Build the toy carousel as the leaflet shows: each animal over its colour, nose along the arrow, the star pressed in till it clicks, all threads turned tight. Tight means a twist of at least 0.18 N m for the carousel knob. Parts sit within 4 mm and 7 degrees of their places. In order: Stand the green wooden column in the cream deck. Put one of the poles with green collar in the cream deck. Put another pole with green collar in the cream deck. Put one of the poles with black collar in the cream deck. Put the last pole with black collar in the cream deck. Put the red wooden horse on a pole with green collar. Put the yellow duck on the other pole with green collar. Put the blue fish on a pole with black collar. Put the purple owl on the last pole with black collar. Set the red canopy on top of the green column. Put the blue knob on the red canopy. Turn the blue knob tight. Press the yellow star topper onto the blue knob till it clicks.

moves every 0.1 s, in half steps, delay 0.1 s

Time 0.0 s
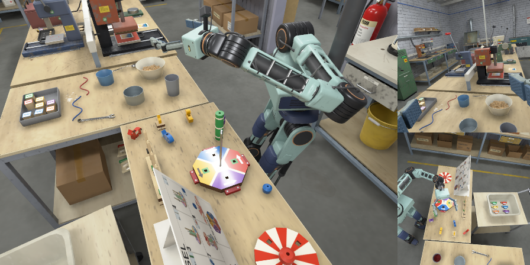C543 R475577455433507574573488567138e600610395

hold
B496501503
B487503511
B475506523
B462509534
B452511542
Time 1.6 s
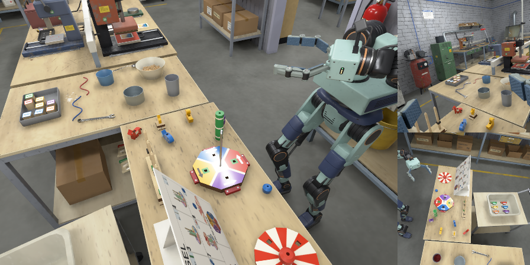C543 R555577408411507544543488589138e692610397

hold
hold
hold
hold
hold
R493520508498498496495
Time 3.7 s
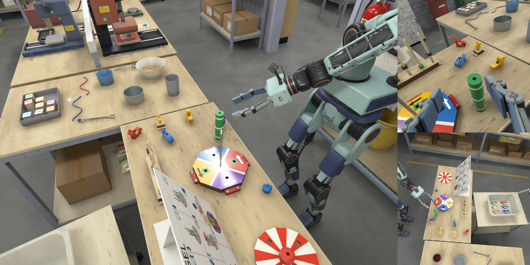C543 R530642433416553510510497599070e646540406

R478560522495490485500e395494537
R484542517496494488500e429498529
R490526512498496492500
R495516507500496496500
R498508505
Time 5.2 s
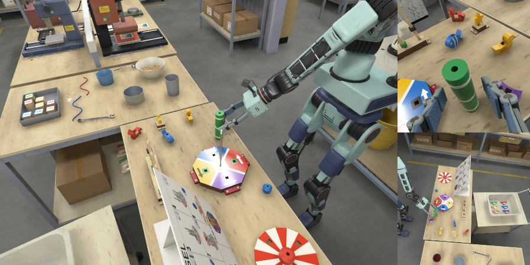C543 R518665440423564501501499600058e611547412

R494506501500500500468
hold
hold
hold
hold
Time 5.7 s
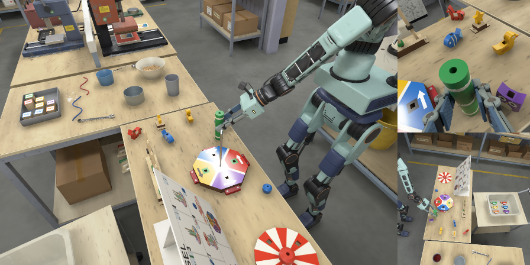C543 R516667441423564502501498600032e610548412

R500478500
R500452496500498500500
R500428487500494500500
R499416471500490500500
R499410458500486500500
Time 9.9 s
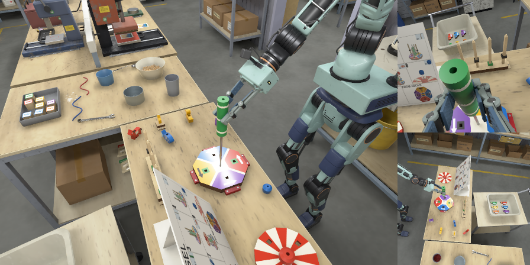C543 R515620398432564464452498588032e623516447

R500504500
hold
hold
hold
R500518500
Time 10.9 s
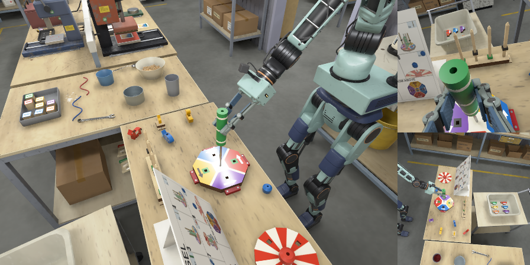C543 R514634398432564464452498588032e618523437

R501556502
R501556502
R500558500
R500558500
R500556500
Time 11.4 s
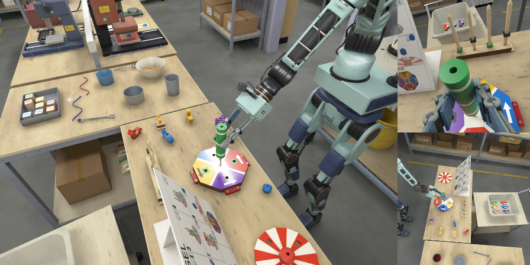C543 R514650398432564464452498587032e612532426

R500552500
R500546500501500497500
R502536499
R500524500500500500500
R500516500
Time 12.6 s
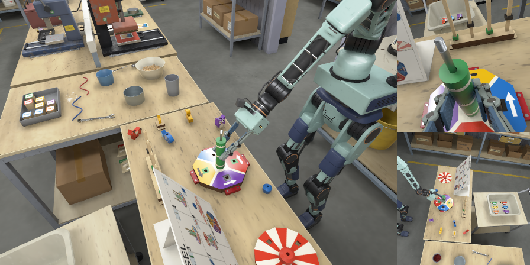C543 R515662398432564464452498587034e607542419

hold
hold
hold
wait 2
R513484507
R527466513
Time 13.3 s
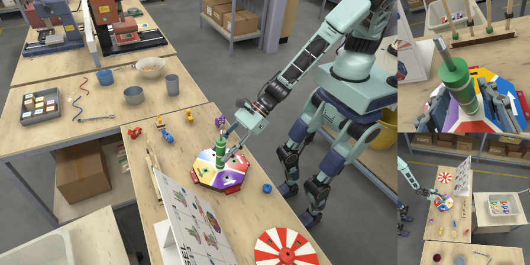C543 R515662398433565464452499587050e608540420

R533448517
R528438515
R509424504502502499500
R487414491502502499497
R459416476502502499500
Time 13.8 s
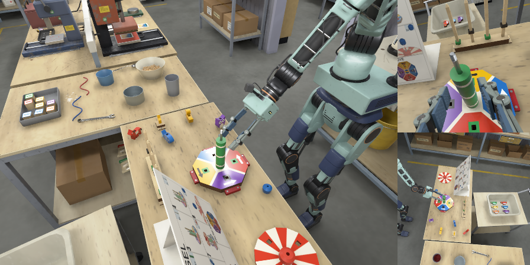C543 R521647401432565464452498588050e617529428

R440432465501504497500
R424454456501506497500
R416476453499508498496
R414498449499506498500
R411512448499506498497
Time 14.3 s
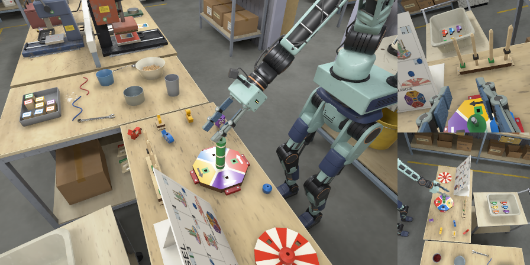C543 R502631390432567469457498590043e609528435

R415522451500506500500
R417526450500506500500
R423526454499506498500
R430524459499506498497e444566488
R446520469e460556487
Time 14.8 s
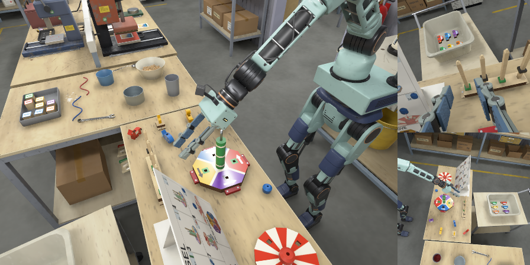C543 R482636378432568473462499592040e594541433

R463514476500502500500e472542489
R477508485e483528493
R487506491
R493504495
hold
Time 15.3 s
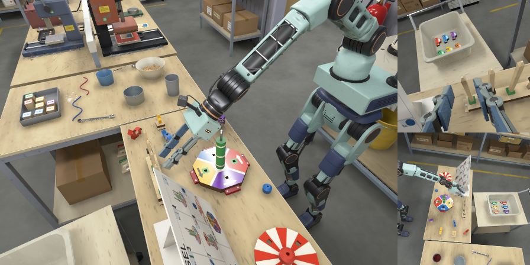C543 R472640373432569475464499593037e586551431

hold
hold
hold
R487518496
R473534491
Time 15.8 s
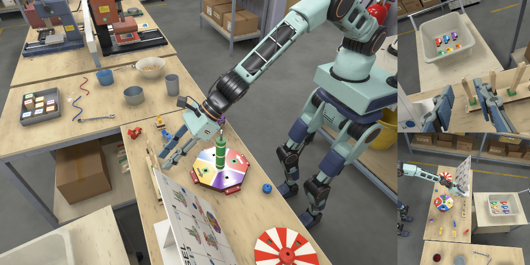C543 R471641372432568475464499593037e585553431

R468542489500502500500
R470536490500502500463
R481524494
R487514497
R495506498
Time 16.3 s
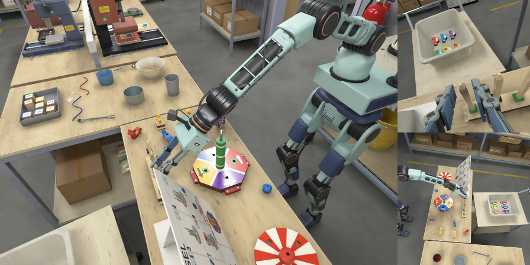C543 R464649370432569475465499594025e580563430

hold
hold
hold
hold
R499482498
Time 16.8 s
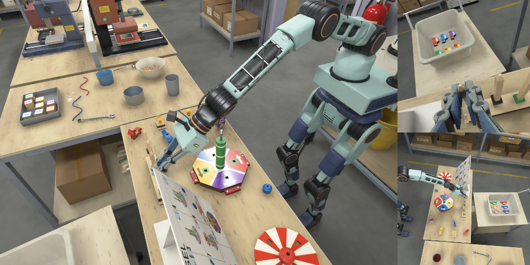C543 R464649370432569475465499594009e580564429

R500460500
R504446503
R513448509
R541466524
R569482539
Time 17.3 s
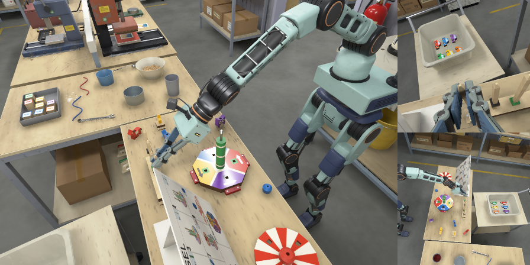C543 R466639371432569475465499594009e582558432

R585492549
R587496552502500499500
R587500552
R587500552501500497500
R579502550
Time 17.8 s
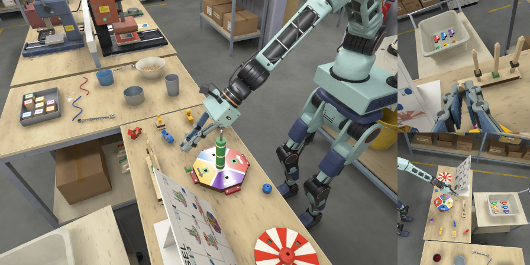C543 R489637385431568475464499593009e599538431

R565506541
R542518526
R520528512
R506530504
R501518502
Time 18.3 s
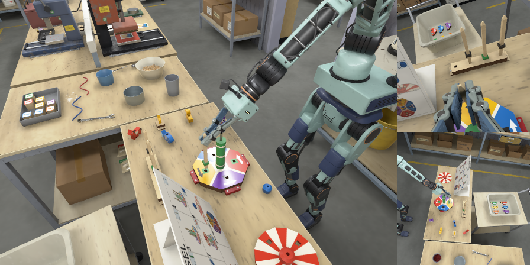C543 R501641393432569475464499593009e611532428

R502508499e495502498
Re495500503
hold
R500500500
hold
hold
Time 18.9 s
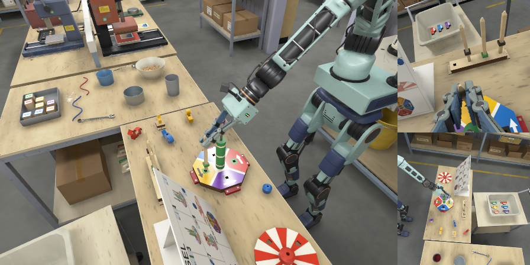C543 R501642393432569475464499593009e610533427

hold
R498506501
R498510501501502502500
R498508501
R502504499
R501506502
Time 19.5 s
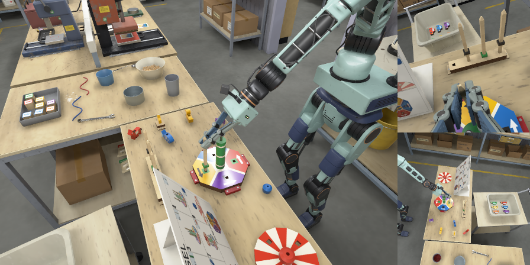C543 R501644393431568476465498594009e610534425

R500512500
hold
hold
hold
hold
hold
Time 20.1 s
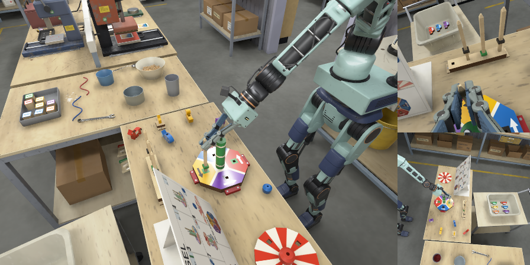C543 R501645393431568476465498594009e610535424

R500510500
R500520500
R500520500
R500514500
hold
hold
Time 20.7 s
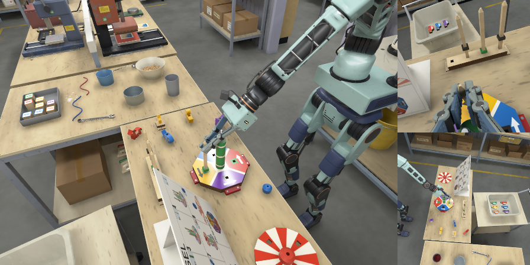C543 R501649393431568476465498594009e610538421

hold
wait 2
R498504501
hold
hold
R498504501500500500515
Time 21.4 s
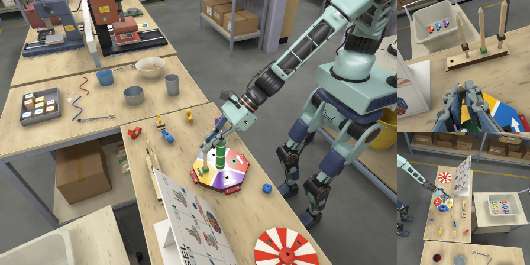C543 R501649393431568475465499594009e609538422

hold
hold
hold
hold
hold
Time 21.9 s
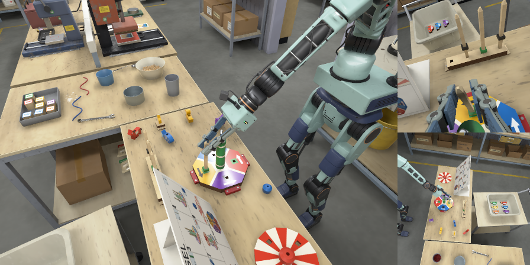C543 R501649393431568475465499594024e609538422

hold
hold
hold
R514482506
R528462511
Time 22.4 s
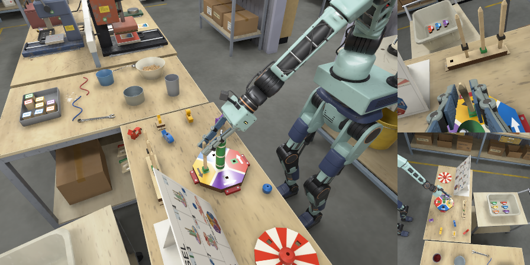C543 R501649393431568476465498594024e609538422

R523440515
R501434515499500503500
R455442514498500505500
R417460508498498505504
R394490508498498505500
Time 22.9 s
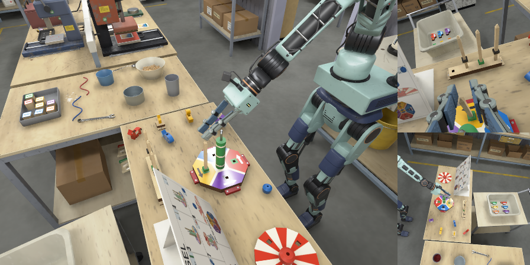C543 R496634397429566474465498593024e609530432

R392516508496500506507
R403544504496500506500
R414562503496498506503e427572492
R424574505498498505500e433580487
R437574505498500505500e445578485
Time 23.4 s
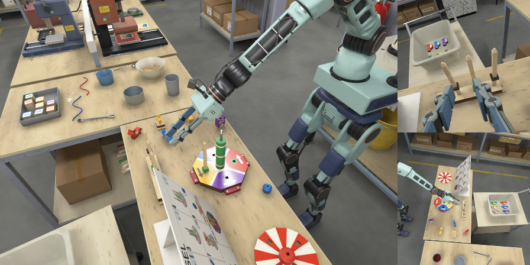C543 R472643398427563473464499593034e592542434

R456562502498500505500
R470546502
R479530499499500503500
R487518500
hold
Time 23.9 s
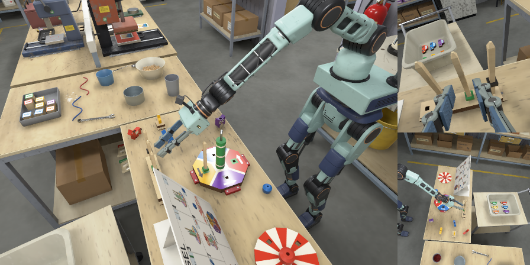C543 R462656399425560472464498593034e581558432

hold
hold
hold
R500502500
hold
hold
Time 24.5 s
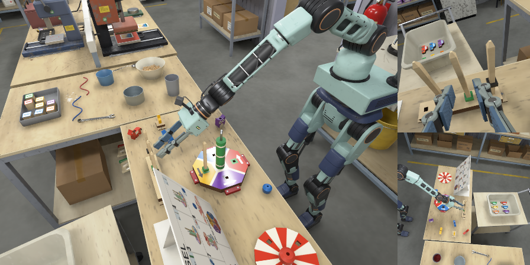C543 R462657399425560472464498593034e581559432

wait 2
R486514494
R472528489
R465536489
R470530490500500500466
R479518493
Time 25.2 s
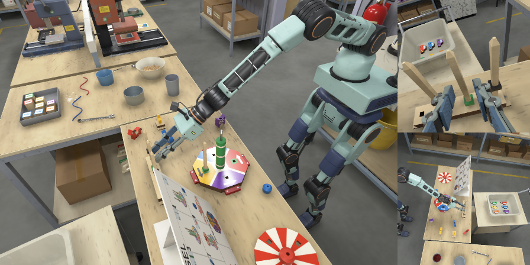C543 R457662397425560472464498593034e577565433

R487512496
R494506496
hold
R500502500
hold
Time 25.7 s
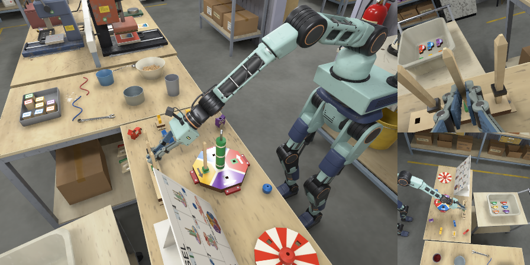C543 R454665396425560472464498593009e575570434

R500498500
R500480500
R501458502
R506446508
R515448517
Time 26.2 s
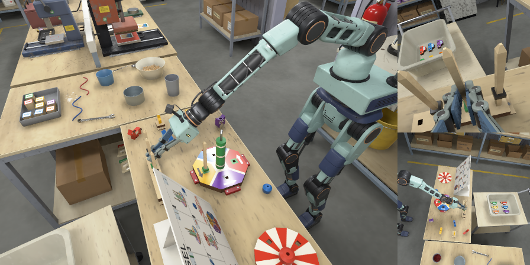C543 R454661396425560472464498593009e575567435

R543466537
R569484557e544436489
R587494561e553438480
R596498552e554444479
R601500541e557450476
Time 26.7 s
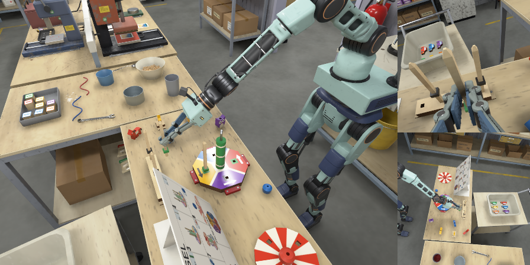C543 R468652407425560472464499593009e585551434

R603500531e558456477
R607500522e558460477
R608502515
R608502510
R610502505
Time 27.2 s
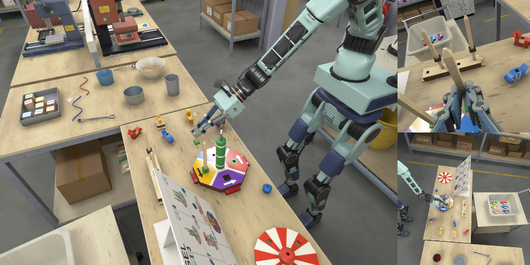C543 R496652415425560472464499593009e601539428

R610500492
R605500478
R583502456
R561506438
R530518449e530514471
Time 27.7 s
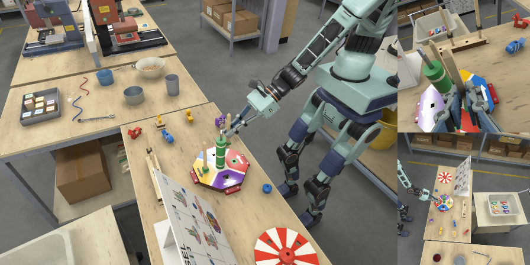C543 R525652409425560472464499593009e621533419

R510530470e501524475
R501530488
R500520496
R500508500
hold
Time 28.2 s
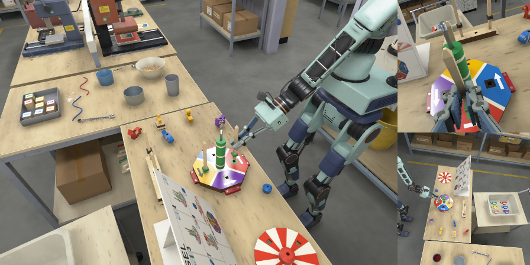C543 R528658403425560472464498593009e621538415

R500502500
hold
R500500500
hold
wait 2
R502504499
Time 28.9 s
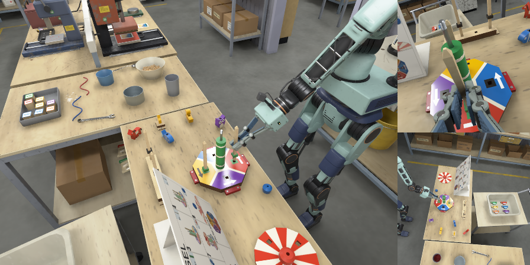C543 R528658403425560472464498593009e621538415

R502508499499500503500
R502508499
R502506499
R500506500
R500510500
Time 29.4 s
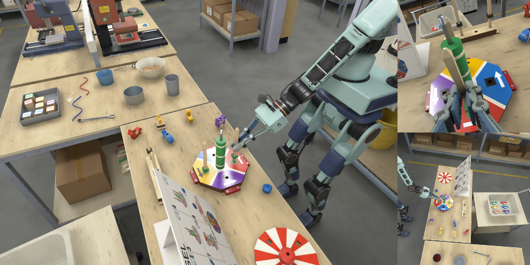C543 R528659403424559472464498593009e621540413

hold
hold
R500500500
hold
hold
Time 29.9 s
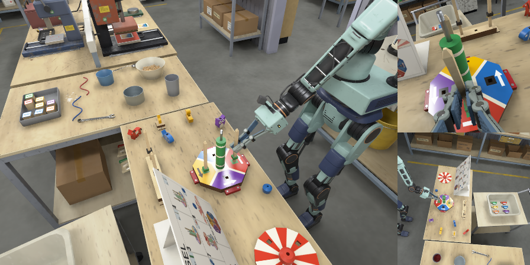C543 R528661403424559472464498593009e620541412

hold
R500510500
R500520500
R500520500
R500512500
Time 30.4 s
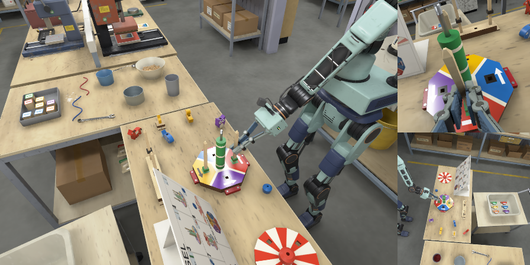C543 R528664403424559472464498593009e619544410

R500504500
R500504500
hold
hold
hold
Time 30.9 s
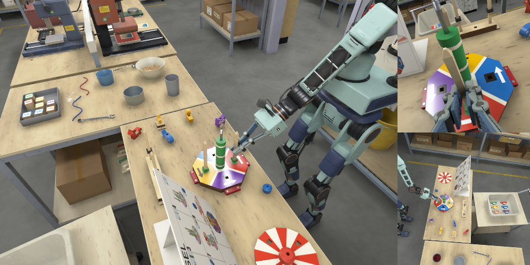C543 R528664403424559472464498593009e619544410

R500504500500500500515
hold
hold
hold
hold
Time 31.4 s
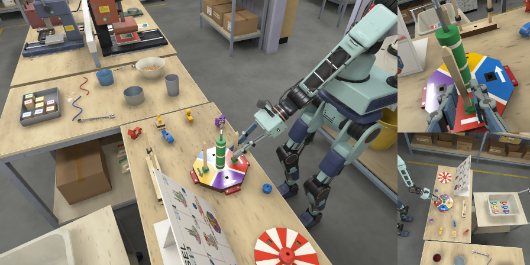C543 R528665403424559472464498593024e619545409

hold
hold
R517484507
R532466515
R543452528
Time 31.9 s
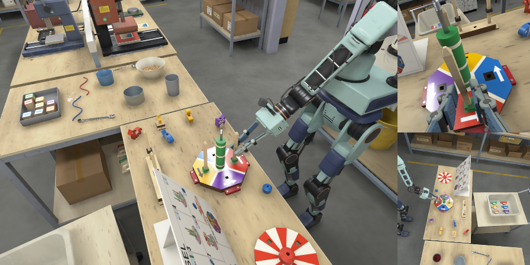C543 R532661405424559472464498593024e622541411

R538452544
R502462562
R458478573500500500504
R422490562e430496544
R402494541500500500504
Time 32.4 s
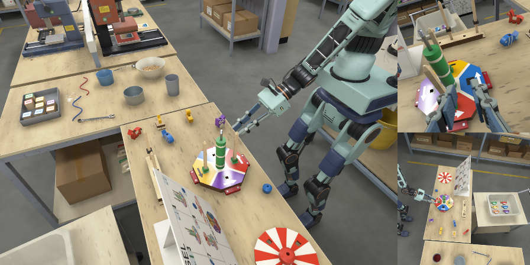C543 R528653420424559472464499593028e616533423

R394496525
R393498514
R390500508
R390500504500500500504
R392500499
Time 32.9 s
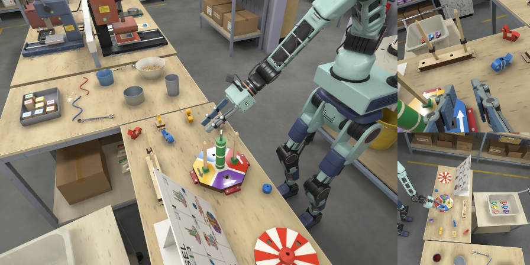C543 R501652424424559472464498593032e603537428

R391498492
R393500483
R397500474e448538526
R401500465
R413498461500500500503
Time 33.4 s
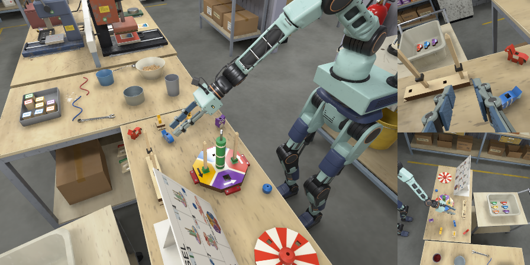C543 R472653420425559472464498593034e588547434

R435498461
R457500468
R472500476498500501500
R483500484
hold
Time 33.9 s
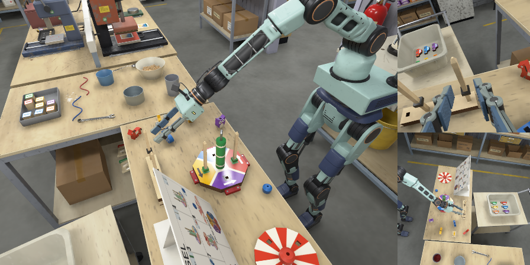C543 R458652413425560472464498593037e579555439

hold
R499500498
hold
hold
hold
R487516496
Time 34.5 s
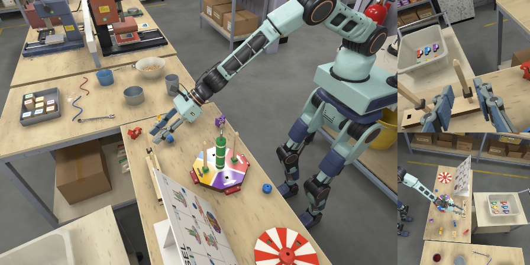C543 R458652412425559472464498593037e579556439

R470530490
R465536489
R470528488498502501463
R480518492
R486512494
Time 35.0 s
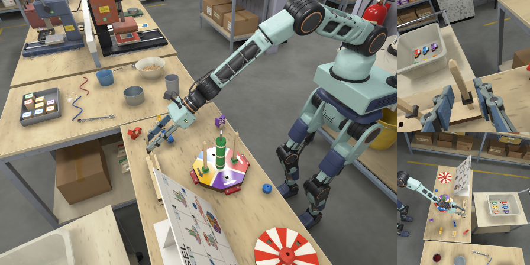C543 R451660409424559472465499594034e573566441

hold
hold
hold
hold
R500500500
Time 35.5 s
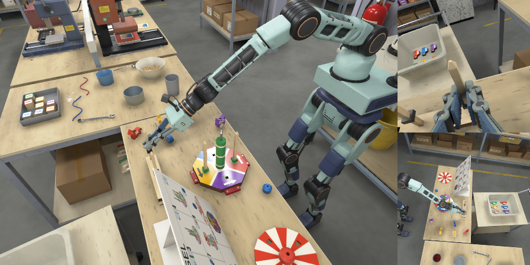C543 R449661409424559472465499594009e572567441

hold
hold
R500480500
R502458499
R511444499
R522448500500498500500
